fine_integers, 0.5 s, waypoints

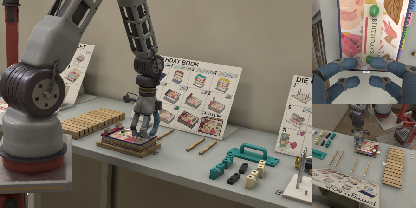R 632 251 56, 0 0 -100, 58 81 1, 18, tips 19 -17 130, 18 17 131, -18 16 130, -18 -16 130. Base. Camera 376 -1099 557, 20 94 -27, 98 -19 6
63239,25078,5624,9610,29883,88,1758,1865,-1679,13040,1842,1679,13059,-1842,1575,13049,-1842,-1564,13011,0,0,0

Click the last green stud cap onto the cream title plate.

63140,24941,4546,9610,29885,79,1753,1864,-1671,13040,1842,1658,13072,-1842,1578,13029,-1842,-1543,13018,0,-2,0
